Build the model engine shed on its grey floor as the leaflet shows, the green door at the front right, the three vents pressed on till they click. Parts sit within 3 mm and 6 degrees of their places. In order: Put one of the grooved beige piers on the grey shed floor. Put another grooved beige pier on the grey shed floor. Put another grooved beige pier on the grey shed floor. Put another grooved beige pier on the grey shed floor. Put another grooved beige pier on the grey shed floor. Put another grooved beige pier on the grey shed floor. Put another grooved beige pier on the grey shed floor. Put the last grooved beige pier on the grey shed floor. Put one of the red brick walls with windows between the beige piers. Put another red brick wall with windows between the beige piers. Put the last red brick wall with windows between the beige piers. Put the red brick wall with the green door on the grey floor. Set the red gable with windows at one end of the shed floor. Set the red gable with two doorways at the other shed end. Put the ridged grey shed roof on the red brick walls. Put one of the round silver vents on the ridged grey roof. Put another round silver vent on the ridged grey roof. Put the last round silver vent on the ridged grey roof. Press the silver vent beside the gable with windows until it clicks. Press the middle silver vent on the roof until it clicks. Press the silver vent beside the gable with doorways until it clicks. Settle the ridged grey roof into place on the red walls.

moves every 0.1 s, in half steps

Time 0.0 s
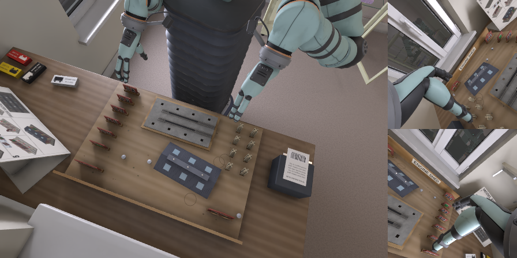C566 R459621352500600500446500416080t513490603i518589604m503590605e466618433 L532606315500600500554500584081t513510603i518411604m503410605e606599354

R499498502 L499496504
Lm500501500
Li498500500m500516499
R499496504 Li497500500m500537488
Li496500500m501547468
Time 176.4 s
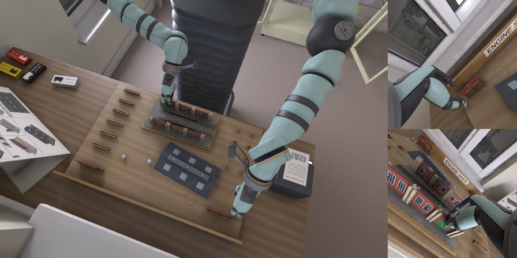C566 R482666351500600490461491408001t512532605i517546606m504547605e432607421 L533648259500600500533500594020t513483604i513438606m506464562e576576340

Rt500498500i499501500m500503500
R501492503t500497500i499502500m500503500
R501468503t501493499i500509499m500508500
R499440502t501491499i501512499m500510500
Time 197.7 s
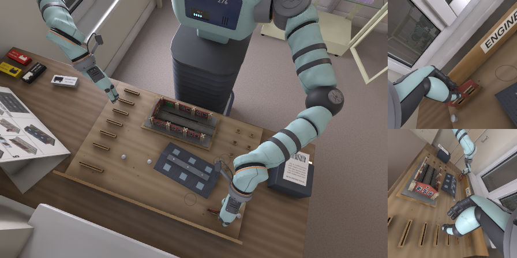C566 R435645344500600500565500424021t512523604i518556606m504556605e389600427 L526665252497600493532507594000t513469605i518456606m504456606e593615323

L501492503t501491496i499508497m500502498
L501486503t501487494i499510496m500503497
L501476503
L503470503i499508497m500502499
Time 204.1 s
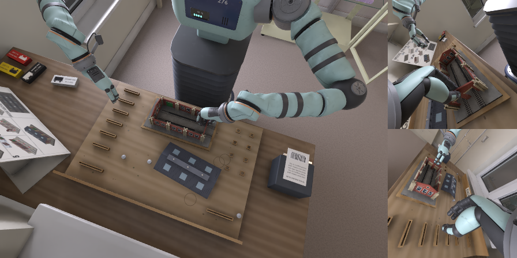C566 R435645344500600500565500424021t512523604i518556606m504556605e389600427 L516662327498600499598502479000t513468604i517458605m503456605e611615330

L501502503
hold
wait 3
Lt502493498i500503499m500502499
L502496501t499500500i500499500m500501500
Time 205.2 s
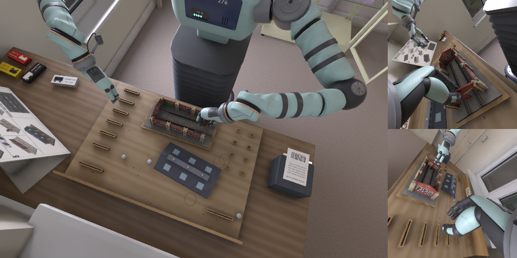C566 R435645344500600500565500424021t512523604i518556606m504556605e389600427 L516662327498600499598502479004t512472605i517457606m503454605e611615330

L501474503500498500500t501508499i500485500m500491500
L500456500500496500500t500513500i500480500m500486501
L495458490500486500500t500516500i500481499m500485500
L491472479501474498500t500510500i501487499m501488500
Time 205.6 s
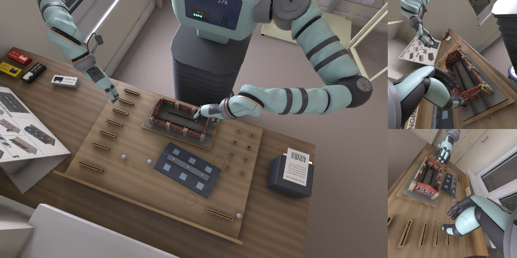C566 R435645344500600500565500424021t512523604i518556606m504556605e389600427 L515654325498600499599502487033t513485604i517439606m503439605e611611330

L486484469500468500500t500504500
L483494460500466500500
L481496454500466500500
L481498454500466500500
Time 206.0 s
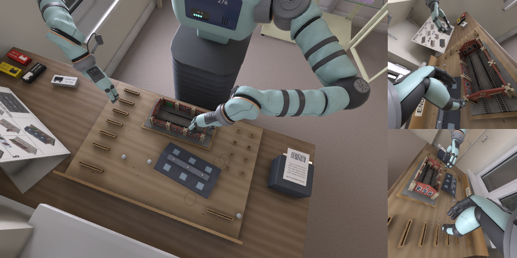C566 R435645344500600500565500424021t512523604i518556606m504556605e389600427 L511653316499600499599501513040t513487604i518435605m504435605e608610328

L482498457500466500500
L482496457500466500500
L480496456499466502500
L480498456499464502500
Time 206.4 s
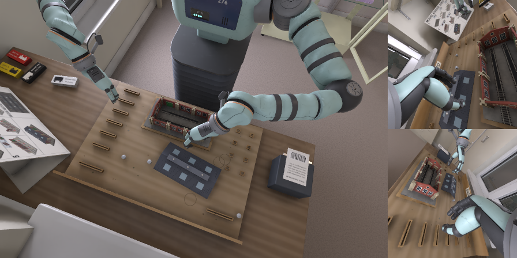C566 R435645344500600500565500424021t512523604i518556606m504556605e389600427 L506653306499600500592501539040t513487604i518434605m504434605e602610325

L483498455500464500500
L483496455500466500500
L480496456498466499500
L479500458498466499500
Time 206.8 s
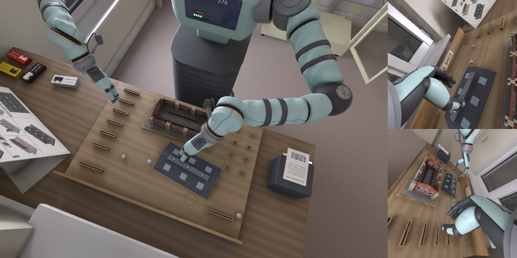C566 R435645344500600500565500424021t512523604i518556606m504556605e389600427 L502653295500600500578500562040t513487604i518434605m504434605e595610323

L484512462500466500500
L488522468500466500500
L492534480500466500500
L498544495498466499500
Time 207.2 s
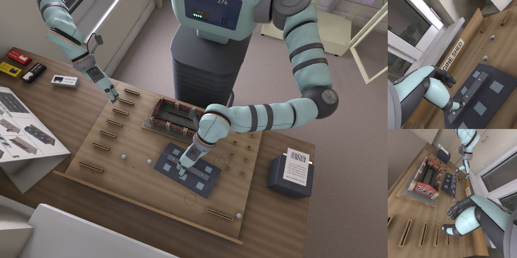C566 R435645344500600500565500424021t512523604i518556606m504556605e389600427 L499660289500600501560499580040t513487604i518434605m504434605e587613322

L502544501498472499500
L502538501500478500500
L501522503500488500500
hold
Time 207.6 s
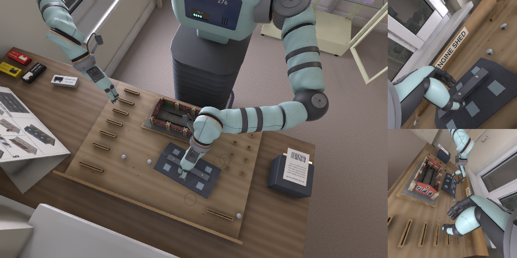C566 R435645344500600500565500424021t512523604i518556606m504556605e389600427 L499667289500600500548499588040t513487604i518434605m504434605e584618322

hold
hold
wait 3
L504508501t500495500i500505500m500505500
L504520500
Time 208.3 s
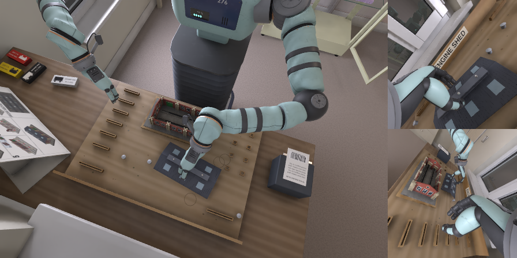C566 R435645344500600500565500424021t512523604i518556606m504556605e389600427 L499669289500600500548500587035t513485604i518437605m504437605e584618323

L504522501t500495500i500505500
L504518501t500496500i500505500m500505500
L502508501t500496500i500505500
Lt500496500i500505500m500505500
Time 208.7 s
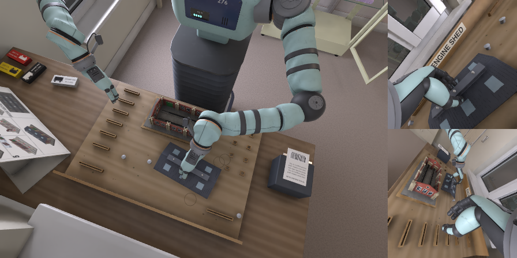C566 R435645344500600500565500424021t512523604i518556606m504556605e389600427 L499672289500600500548500587025t513480604i518443605m504442605e584621323

Lt500496500i500505500m500505500
Lt500496500i500505500m500505500
Lt500496500i500505500m500505500
Lt500496500i500505500m500505500
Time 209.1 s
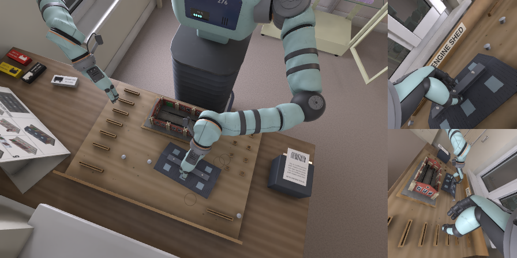C566 R435645344500600500565500424021t512523604i518556606m504556605e389600427 L499672289500600500548500587016t513476605i518448606m504448605e584621323

L502494501t500501500i500501500m500505500
L502488501t500494498i500504498m500501499
L501484503t501487496i499507497m500502498
L501480503t502481494i499510496m500503497
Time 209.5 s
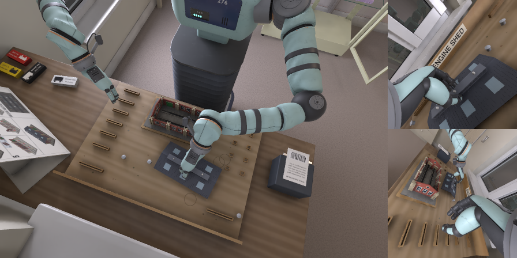C566 R435645344500600500565500424021t512523604i518556606m504556605e389600427 L499671289500600500548500587014t513475604i518449605m504448605e584620323

Lt502483495m500504498
L504492501m500505498
hold
hold
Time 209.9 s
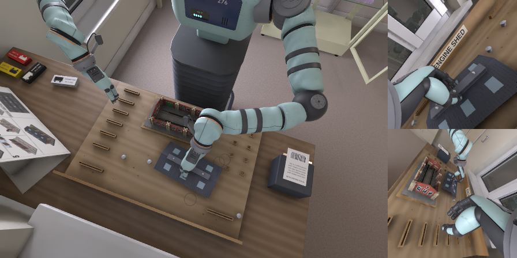C566 R435645344500600500565500424021t512523604i518556606m504556605e389600427 L500670289500600500548500587013t513475604i517449605m504449605e585619323

hold
L500470504499498502500
L499440508499496502500
L498422523499494502500e498456489
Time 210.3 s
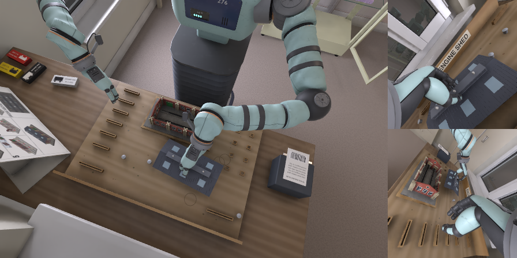C566 R435645344500600500565500424021t512523604i518556606m504556605e389600427 L499661290499600500546500589013t513475604i517449605m504449605e585616322

L498416540501492503500
L493428564501492503500
L491446582502494501500
L489468594500494500500
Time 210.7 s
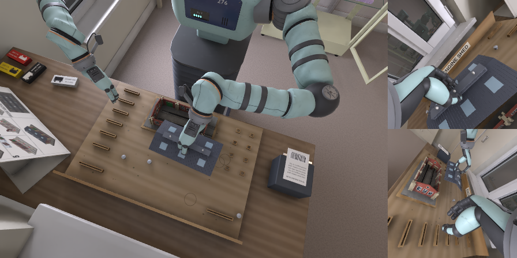C566 R435645344500600500565500424021t512523604i518556606m504556605e389600427 L497648305497600500542501591013t513475604i517449605m504449605e584607320

L487486598499492502500
L486494600501492503500
L488498600502494501500
L489498592502494501500
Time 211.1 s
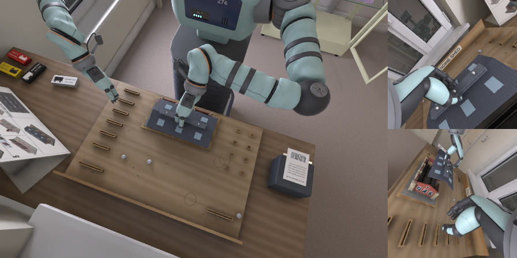C566 R435645344500600500565500424021t512523604i518556606m504556605e389600427 L494647326496600499537502593013t513475604i517449605m504449605e575604319

L490500578502494501500
L494512551502496501500
L499520525
L503518510
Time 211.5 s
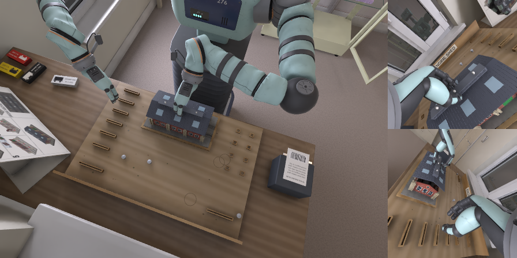C566 R435645344500600500565500424021t512523604i518556606m504556605e389600427 L493651335495600500534502594013t513475604i517449605m504449605e567603320

L504510501
L502502501
hold
hold
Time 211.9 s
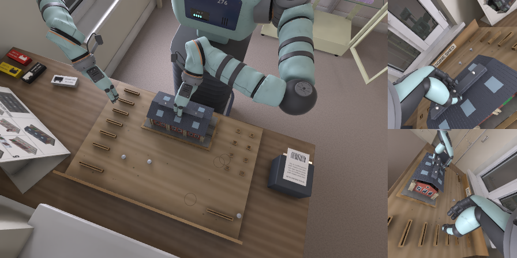C566 R435645344500600500565500424021t512523604i518556606m504556605e389600427 L493652335496600500534501594013t513475604i517449605m504449605e567604320

hold
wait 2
Lt501484495
hold
hold
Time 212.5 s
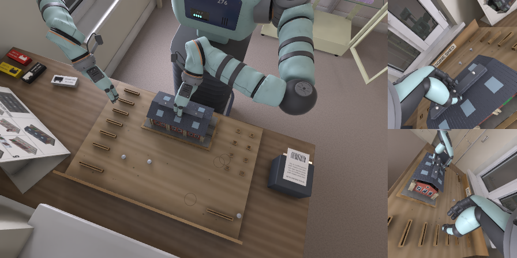C566 R435645344500600500565500424021t512523604i518556606m504556605e389600427 L493652335496600500534501594013t513475604i517449605m503449605e567604320

L504498501
L504500500
L504502501
L504504501
